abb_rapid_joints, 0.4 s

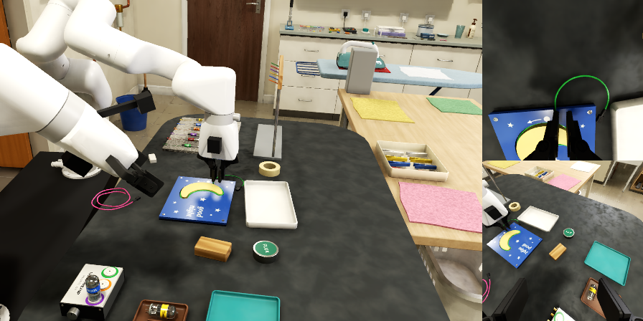R joints 22 -64 -21 161 -7 38 -17, 400 -298 1082, 64 30 -71, 42 -91 0, 89. L joints -89 -42 105 107 44 67 78, 520 69 891, 0 0 -100, 98 -22 0, 10. Camera 526 -903 1412, 5 89 -44, 100 -3 5
T_ROB_R: MoveAbsJ [21.5,-64.4,-21.4,160.9,-7.5,38.3,-16.8], vmax, fine, tool0;
T_ROB_R: g_MoveTo 89.0;
T_ROB_L: MoveAbsJ [-88.6,-41.7,104.5,107.4,44.3,67.5,77.6], vmax, fine, tool0;
T_ROB_L: g_MoveTo 10.2;

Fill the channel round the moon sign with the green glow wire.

T_ROB_L: MoveAbsJ [-91.8,-40.6,108.5,104.5,42.2,67.0,63.7], vmax, fine, tool0;
